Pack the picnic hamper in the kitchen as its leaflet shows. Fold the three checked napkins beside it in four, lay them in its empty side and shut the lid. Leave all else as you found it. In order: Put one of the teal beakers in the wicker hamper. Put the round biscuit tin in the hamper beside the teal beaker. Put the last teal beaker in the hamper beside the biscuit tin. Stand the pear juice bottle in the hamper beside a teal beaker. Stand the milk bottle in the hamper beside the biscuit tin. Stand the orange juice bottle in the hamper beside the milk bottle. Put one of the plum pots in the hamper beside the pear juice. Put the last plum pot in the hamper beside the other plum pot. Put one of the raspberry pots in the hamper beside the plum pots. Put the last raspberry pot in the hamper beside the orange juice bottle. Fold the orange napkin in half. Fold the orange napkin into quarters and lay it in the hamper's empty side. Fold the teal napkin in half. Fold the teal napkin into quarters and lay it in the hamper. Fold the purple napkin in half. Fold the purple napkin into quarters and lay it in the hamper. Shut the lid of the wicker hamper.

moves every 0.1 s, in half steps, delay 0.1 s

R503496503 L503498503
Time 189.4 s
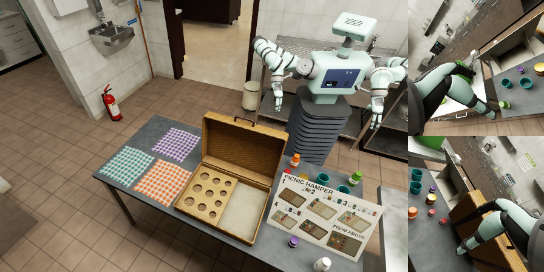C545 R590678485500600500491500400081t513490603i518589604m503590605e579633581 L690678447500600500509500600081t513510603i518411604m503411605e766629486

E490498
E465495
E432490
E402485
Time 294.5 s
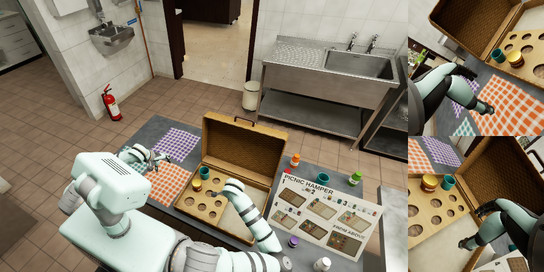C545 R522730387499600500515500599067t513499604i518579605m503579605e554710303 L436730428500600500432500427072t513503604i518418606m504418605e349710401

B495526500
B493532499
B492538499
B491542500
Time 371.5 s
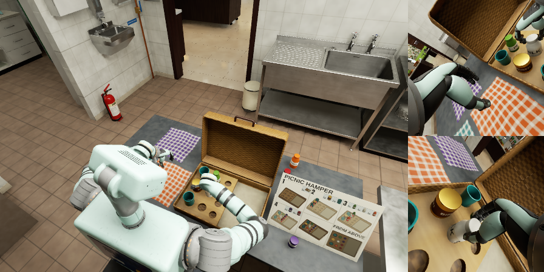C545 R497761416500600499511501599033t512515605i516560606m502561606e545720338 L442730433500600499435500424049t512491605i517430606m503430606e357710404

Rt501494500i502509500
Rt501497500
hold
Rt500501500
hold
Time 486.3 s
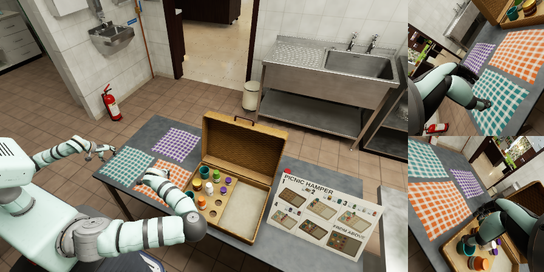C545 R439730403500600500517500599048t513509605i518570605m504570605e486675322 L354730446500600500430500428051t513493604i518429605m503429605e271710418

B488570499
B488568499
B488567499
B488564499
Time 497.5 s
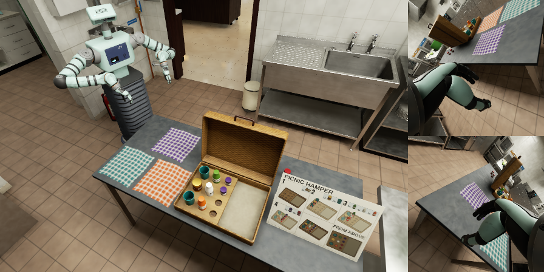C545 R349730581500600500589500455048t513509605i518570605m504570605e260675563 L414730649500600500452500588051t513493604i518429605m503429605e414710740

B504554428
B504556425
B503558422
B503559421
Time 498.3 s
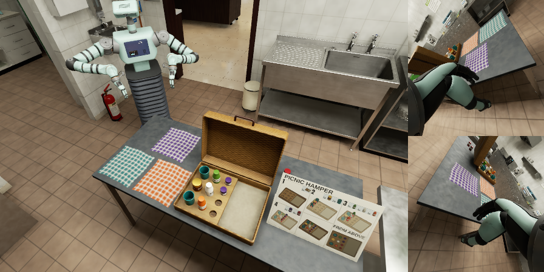C545 R337730602500600500556500417048t513509605i518570605m504570605e250675625 L428730630500600500500500600051t513493604i518429605m503429605e469710711

B504561419
B504560420
B504559421
B504556424
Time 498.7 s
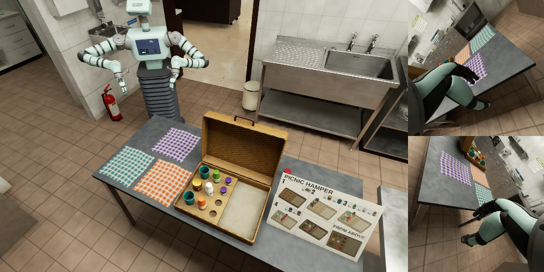C545 R336730614500600500534500406048t513509605i518570605m504570605e257675658 L431730618500600500526500597051t513493604i518429605m503429605e490710687

B504554426
B503553429
B502550433
B502546437
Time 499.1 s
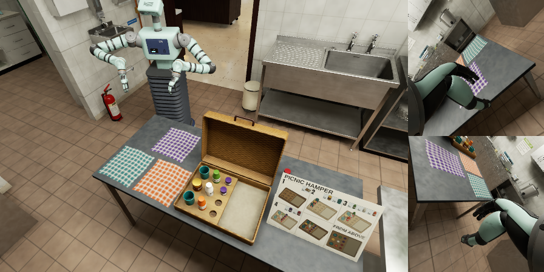C545 R337730624500600500512500401048t513509605i518570605m504570605e271675686 L430730607500600500547500588051t513493604i518429605m503429605e504710660

B502543442
B502540447
B502536453
B501531458
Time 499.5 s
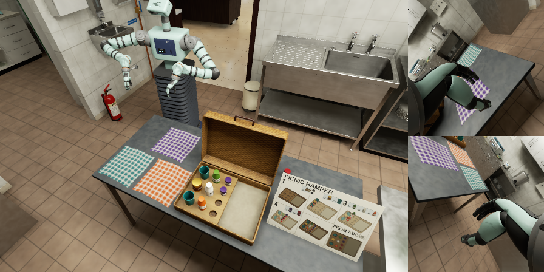C545 R339730631500600500496500400048t513509605i518570605m504570605e286675706 L429730600500600500560500580051t513493604i518429605m503429605e511710637

B501527463
B501522470
B500518476
B500513482
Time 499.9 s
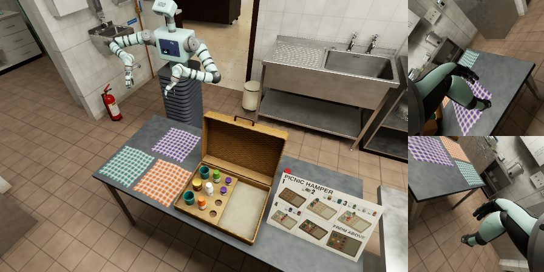C545 R342730636500600500484500401048t513509605i518570605m504570605e297675716 L427730594499600500570500572051t513493604i518429605m503429605e512710622

B500508489
hold
B500503499
B501506500
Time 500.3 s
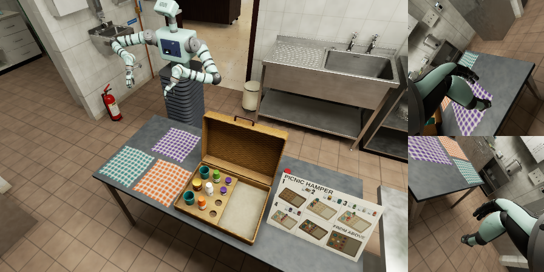C545 R342730638500600500481500402048t513509605i518570605m504570605e301675719 L426730593500600500572500570051t513493604i518429605m503429605e513710617

B501510500
B502515500
B502520500
B503524500
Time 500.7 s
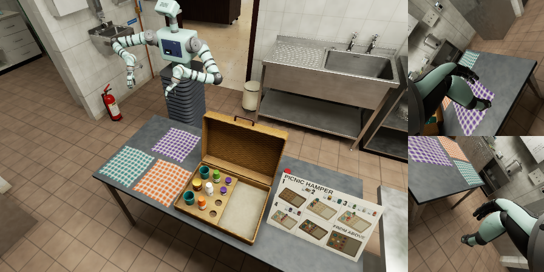C545 R346730635500600500481500402048t513509605i518570605m504570605e305675717 L430730590500600500572500570051t513493604i518429605m503429605e516710615

B503528500
B503532500
B504536500
B505540500
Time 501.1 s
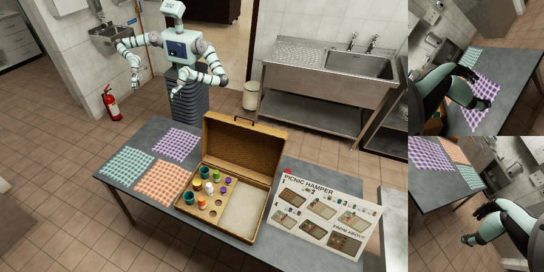C545 R357730627500600500481500402048t513509605i518570605m504570605e315675710 L441730583500600500572500570051t513493604i518429605m503429605e527710608

B505544500
B505548500
B506552499
B507554499
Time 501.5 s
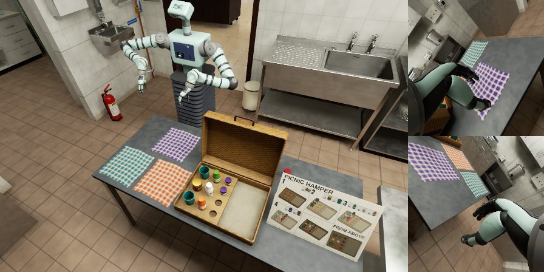C545 R374730616500600500481500402048t513509605i518570605m504570605e331675699 L458730571500600500572500570051t513493604i518429605m503429605e543710597

B507557500
B506560500
B507563500
B508565500
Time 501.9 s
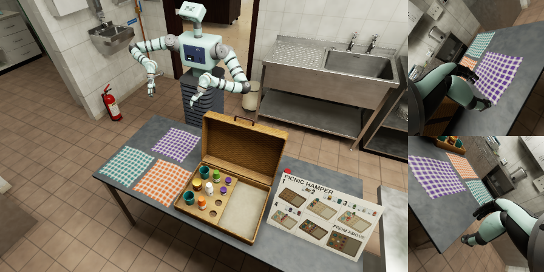C545 R395730601500600500480500402048t513509605i518570605m504570605e352675685 L479730556500600500572500570051t513493604i518429605m503429605e564710582

B507566499
B507568499
B508570500
B508571500
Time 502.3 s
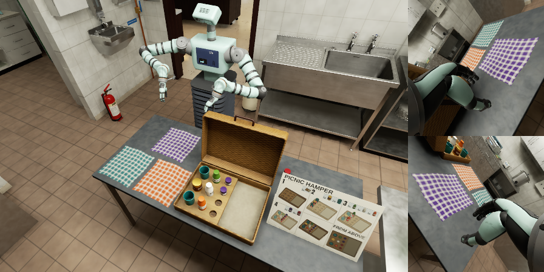C545 R420730584500600500480500402048t513509605i518570605m504570605e377675668 L504730539500600500572500570051t513493604i518429605m503429605e588710565

B508572499
B509573499
B509573500
B508573500
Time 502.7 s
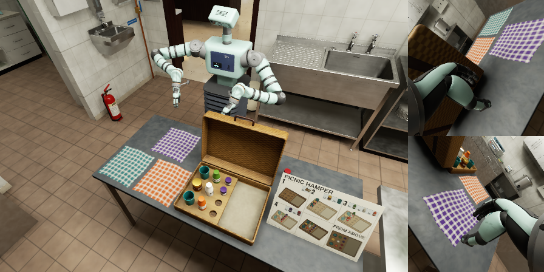C545 R447730565500600500480500402048t513509605i518570605m504570605e403675650 L531730520500600500572500569051t513493604i518429605m503429605e614710546

B508572499
B508572499
B508571500
B508570500
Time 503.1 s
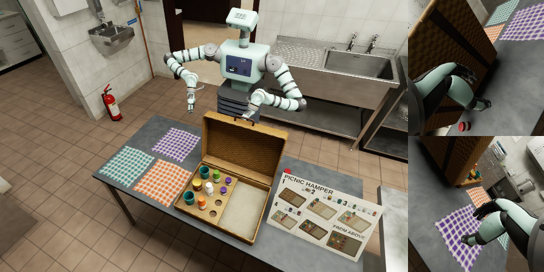C545 R474730547500600500480500402048t513509605i518570605m504570605e430675631 L557730502500600500572500569051t513493604i518429605m503429605e641710528

B508569500
B508567499
B507565499
B507563500
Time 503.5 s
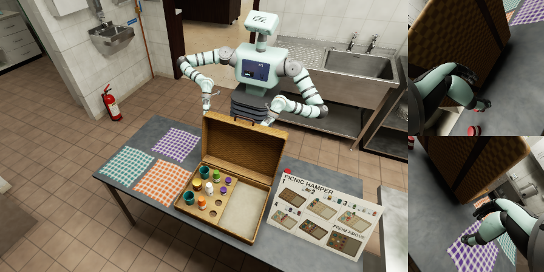C545 R499730529500600500480500402048t513509605i518570605m504570605e456675613 L582730484499600500572500569051t513493604i518429605m503429605e666710510

B507561500
B506558500
B506555500
B506552499
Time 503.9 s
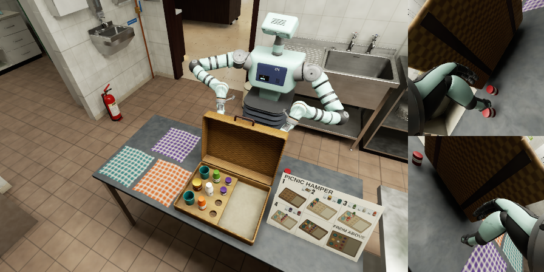C545 R519730516500600500480500402048t513509605i518570605m504570605e478675598 L602730470500600500572500569051t513493604i518429605m503429605e689710494

B506548499
B505545500
B504542500
B504537500
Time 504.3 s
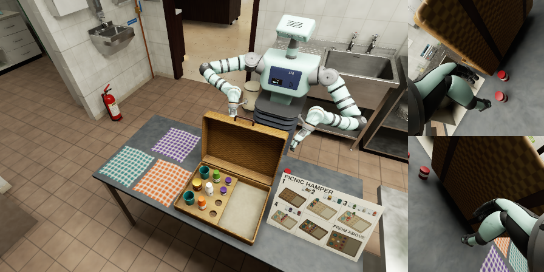C545 R539730502500600500480500402048t513509605i518570605m504570605e496675585 L622730456500600500572500569051t513493604i518429605m503429605e707710481

B504533500
B504530500
B503525499
B502520499
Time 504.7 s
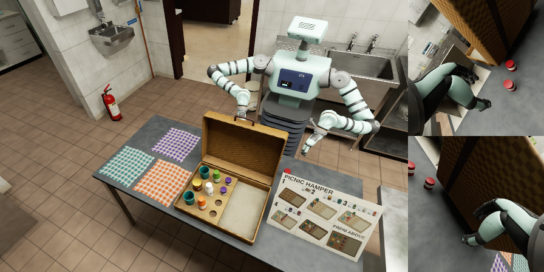C545 R551730493500600500480500402048t513509605i518570605m504570605e509675576 L634730448499600500572500569051t513493604i518429605m503429605e720710472

B502516500
B501512500
B501507500
hold
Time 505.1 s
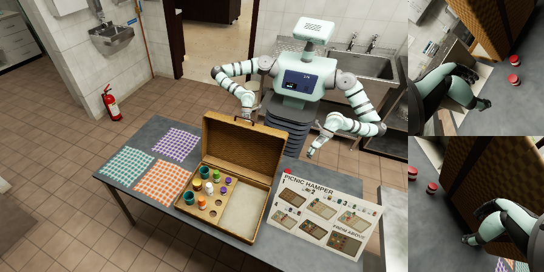C545 R556730490500600500479500402048t513509605i518570605m504570605e515675572 L639730444499600500572500569051t513493604i518429605m503429605e726710468

hold
hold
hold
hold
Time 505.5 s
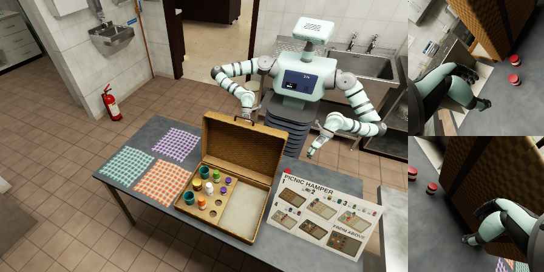C545 R555730490500600500480500402048t513509605i518570605m504570605e516675572 L639730444500600500572500569051t513493604i518429605m503429605e726710467

hold
L491502505497506500500t500503500i500497500m500497500
L479506510494512500500t500504500i500495500m500496500
L468508514492518496500t500504500i500496500
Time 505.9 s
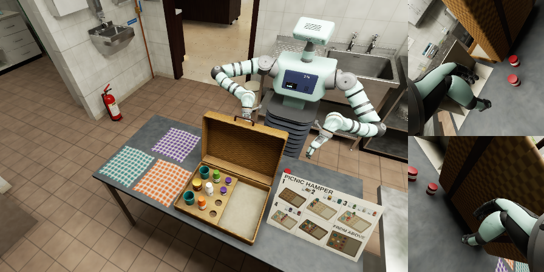C545 R556730490500600500480500402048t513509605i518570605m504570605e516675572 L637731445500600499575501567053t513494604i518428606m503427605e725711467

L459510519489522496500
L457512521489522496500
L459514519489524496500
L459512519489524496500
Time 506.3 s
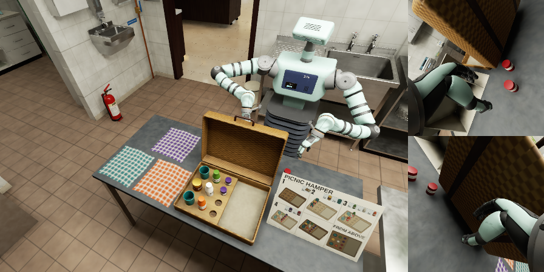C545 R556730490500600500480500402048t513509605i518570605m504570605e516675572 L628734448502600491584503554059t513496604i518425605m503425605e719714467

L457514521490524498500
L459514519489524499500
L459512519487524498500
L459512519489524496500
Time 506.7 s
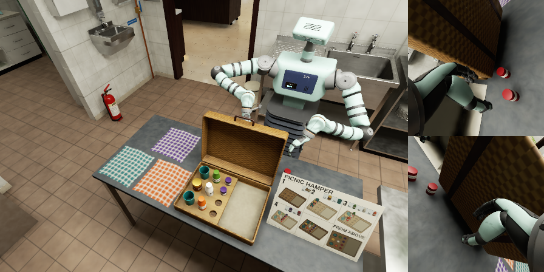C545 R556730490500600500480500402048t513509605i518570605m504570605e516675572 L619738452502598482593505537059t513497604i518425605m503425605e711716466

L457514518490524498500
L459514519490524498500
L459514519489524496500
L459514519489524496500
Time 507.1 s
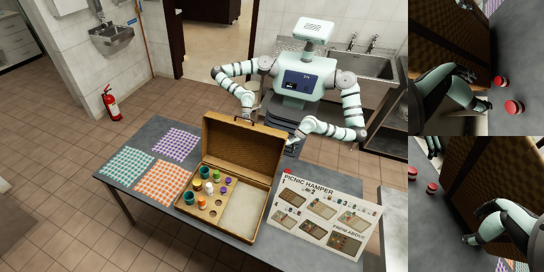C545 R556730490500600500480500402048t513509605i518570605m504570605e516675572 L609741455501596473598504518059t513497604i518425605m503425605e703717465

L459512519487524498500
L460514518489524499500
L463516515490522498500
L469522510492518496500
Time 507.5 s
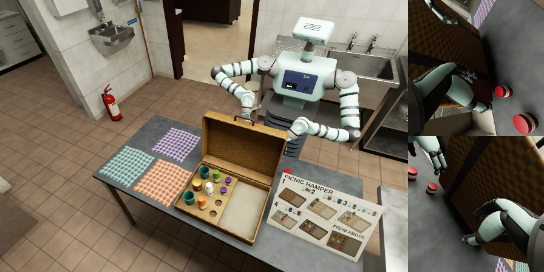C545 R556730490500600500480500402048t513509605i518570605m504570605e516675572 L599745459498594465600502500059t513497604i518425605m503425605e695718465

L476530502494514500500
L485540492497508500500
L494548484497504500500
L498550479498502501500
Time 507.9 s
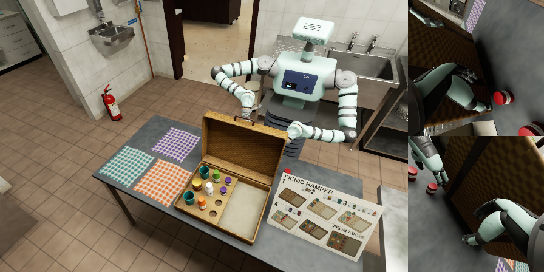C545 R556730490500600500480500402048t513509605i518570605m504570605e516675572 L594754458497592461600500491059t513497604i518425605m503425605e691718466

L500550479
L500546482
L500538484
L501526489
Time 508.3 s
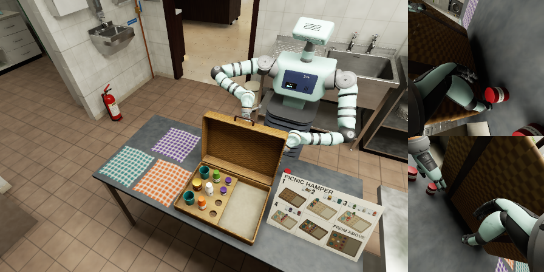C545 R556730490500600500480500402048t513509605i518570605m504570605e516675572 L593765453496592461600500490059t513497604i518425605m503425605e691721468

L502516493
L503506497
hold
hold
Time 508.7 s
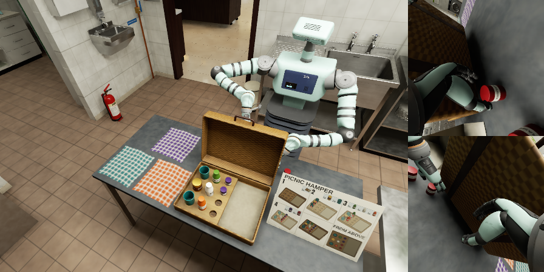C545 R556730490500600500480500402048t513509605i518570605m504570605e516675572 L593769452496592461600500490059t513497604i518425605m503425605e691721469

hold
hold
L504498499
hold
L503496500
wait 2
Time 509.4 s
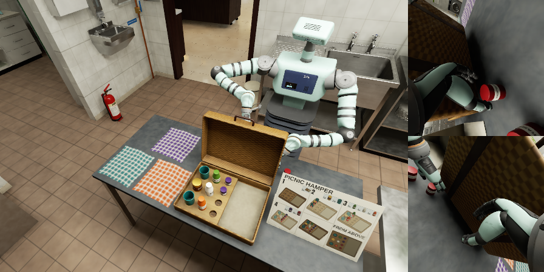C545 R556730490500600500480500402048t513509605i518570605m504570605e516675572 L593769451496592461600500490059t513497604i518425605m503425605e691721469

L501502502
L500508500
L500514497
L499516496
L499518496
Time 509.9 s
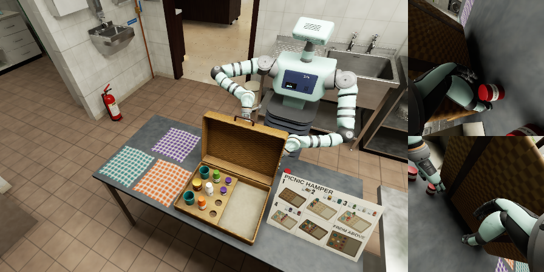C545 R556730490500600500480500402048t513509605i518570605m504570605e516675572 L593771451496592461600500490059t513497604i518425605m503425605e690722469

L500518494
L500514494
L502510496500500500500
L503508497
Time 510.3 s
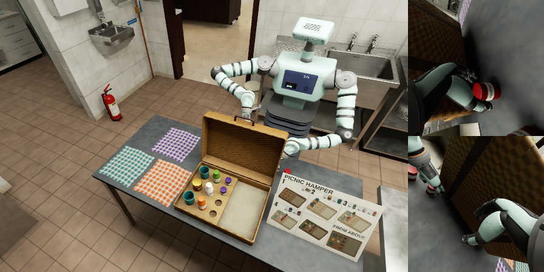C545 R556730490500600500480500402048t513509605i518570605m504570605e516675572 L592775450496592461600500490059t513497604i518425605m503425605e689723470

L502504499
L502500499
hold
hold
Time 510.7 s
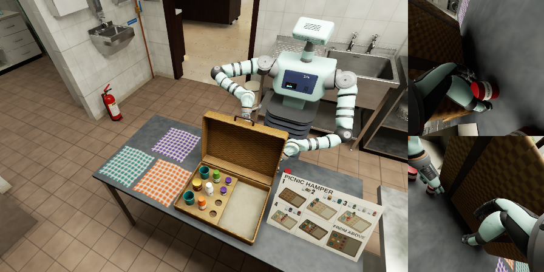C545 R556730490500600500480500402048t513509605i518570605m504570605e516675572 L592777449496592461600500490059t513497604i518425605m503425605e689723470

Lt500497500i500502500m501503500
Lt500491500i500508500m501508500
Lt500488500i500511500m500512500
Lt500488500i500511500m500512500
Lt500489500i500512500m500512500
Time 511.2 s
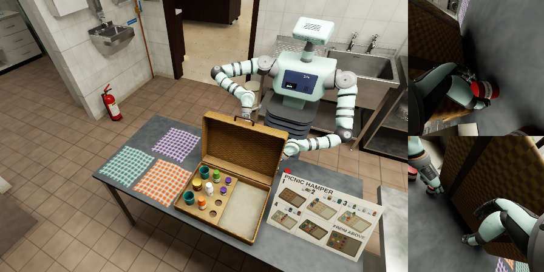C545 R556730490500600500480500402048t513509605i518570605m504570605e516675572 L592777449496592461600500490042t513488605i518433606m504434605e689723470

Lt500490500i500511500m500507500
Lt500501500i500501500m500501500
Lt501493499i500504499m500501499
Lt501484496i499508497m500504498
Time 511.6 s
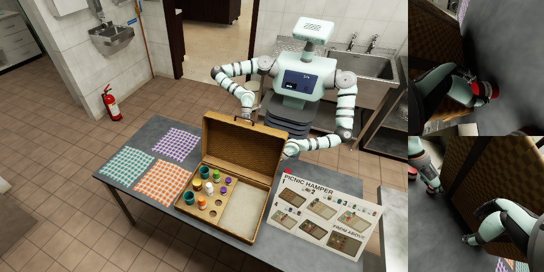C545 R556730490500600500480500402048t513509605i518570605m504570605e516675572 L592777449496592461600500490033t513485605i518439606m503439606e689723470

Lt502479494i499512496m500506497
Lm500506498
Lt502479495i500515497m500509498
hold
hold
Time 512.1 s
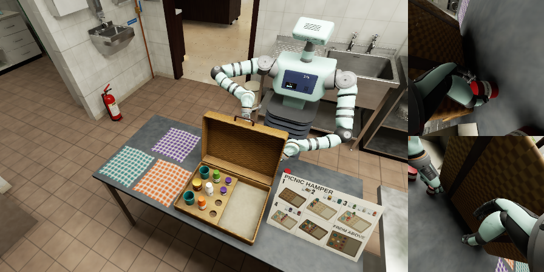C545 R556730490500600500480500402048t513509605i518570605m504570605e516675572 L592777449496592461600500490031t513483604i518439605m503439605e689723470

Lt501479494i499514496
Rt500497500i500503500m500503500 L504494502
Rt500494500i500506500m500506500 L504482505
L505466509
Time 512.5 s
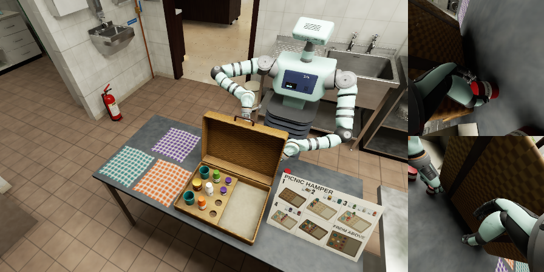C545 R556730490500600500480500402049t513508605i518570605m504570605e516675572 L593777449496592461600500490031t513484605i518441605m503440605e689723470

L509446514
Rm500501500 L510434518
L510430518
L510428515
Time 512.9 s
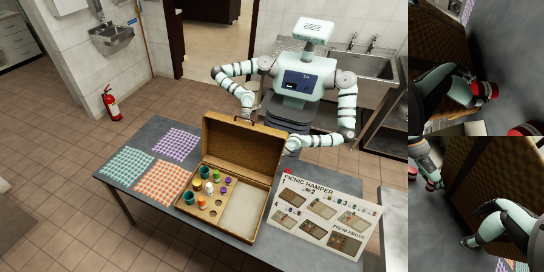C545 R556730490500600500480500402060t513503605i518575605m504576605e516675572 L594768451496592461600500490031t513484604i518441605m503440605e692721468

L514432514502498499500
L520440512502494499500
L533450501500490500500
L545460491500484500500
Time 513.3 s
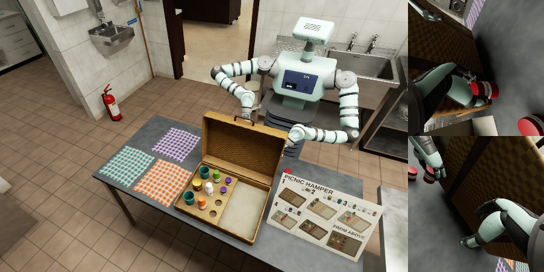C545 R556730490500600500480500402060t513503605i518576605m504576605e516675572 L597752454497592462600500492031t513484604i518441605m503440605e694717465

L557468483500478500500
L564476480499476498500
L566478479499476498500
R504498499 L564478477500474500500
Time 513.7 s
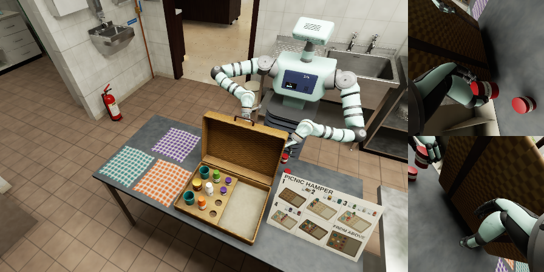C545 R556730490500600500480500402060t513503605i518576605m504576605e516675572 L609745451503592461600500507031t513484604i518441605m503440605e703716464

R513502494 L564478477500474500500
R525506486 L564478477502474499500
R539510478 L564478477500474497500
R549516471500498500500 L564478477499474498500
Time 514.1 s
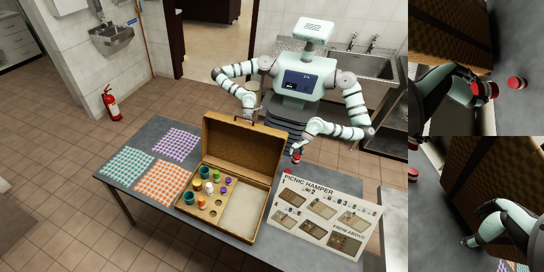C545 R558731488500600500480500402060t513503605i518576605m504576605e516677569 L623741446510592463597500526031t513484604i518441605m503440605e713714465

R554518470 L566478479500474500500
R555516469 L566478478500474500500
R552516469 L566478478499474498500
R554516470 L563478478499474498500
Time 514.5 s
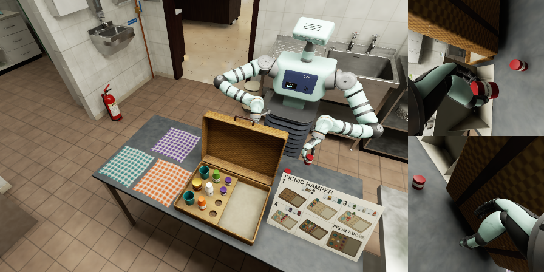C545 R569735481500600500480500402060t513503605i518576605m504576605e520684556 L637737441517592466590500545031t513484604i518441605m503440605e723711466

R554516470500498500500 L563478478499474498500
R551518470 L561478480499476498500
R551516470 L553480482500478500500
R552516469 L544482487502482499500
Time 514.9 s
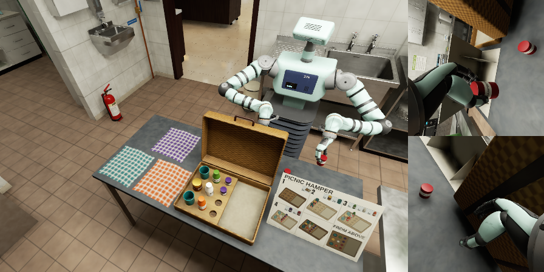C545 R581740474500600501481501402060t513503605i518576605m504576605e528690544 L652732436524592469579500561031t513484604i518441605m503440605e732706468

R551516470497498500500 L533486490500488497500
R552516472 L520490493499492498500
R551516470e543514458
R551518470500498500500 L501496502500498500500e497508503
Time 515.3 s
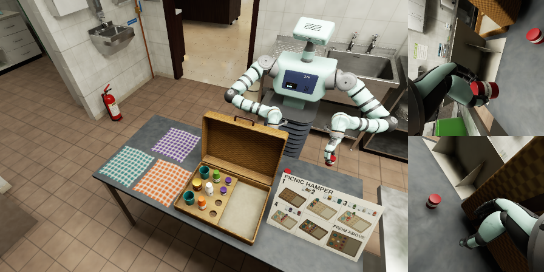C545 R593744466500600500482500402060t513503605i518576605m504576605e537695534 L659730433527592472573500569031t513484604i518441605m503440605e737702469

R549516471 L500496503
R551516470
R548518470
R545522470
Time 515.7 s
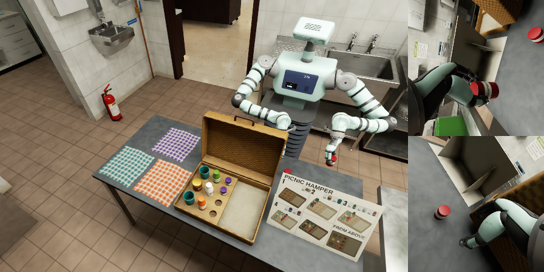C545 R604749459500600501483501402060t513503605i518576605m504576605e547698525 L660730433527592472572500570031t513484604i518441605m503440605e737703470

R541526468
R535530467
R527536470
R519542476
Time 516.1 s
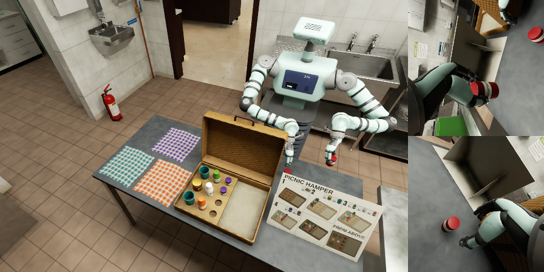C545 R614755451500600501483501402060t513503605i518576605m504576605e559702520 L660730433527592472572500569031t513484604i518441605m503440605e737703470

R511540485
R505536493e519510497
R502526499
R500516503
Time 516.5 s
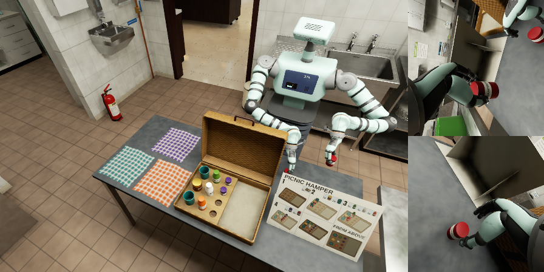C545 R617765447500600501483501402060t513503605i518576605m504576605e566705518 L660730433527592472572500569031t513484604i518441605m503440605e736703470

R500508503
hold
hold
hold
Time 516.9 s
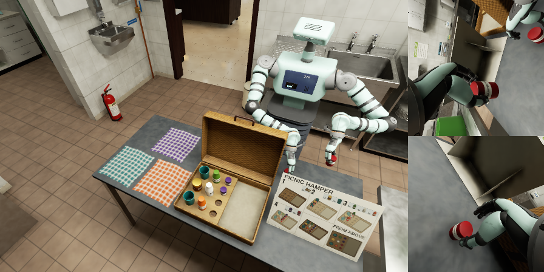C545 R617768446500600500483500401060t513503605i518576605m504576605e567706518 L660730433527592472572500569031t513484604i518441605m503440605e736703469

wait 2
R497496503 L497496505
hold
R498496504
hold
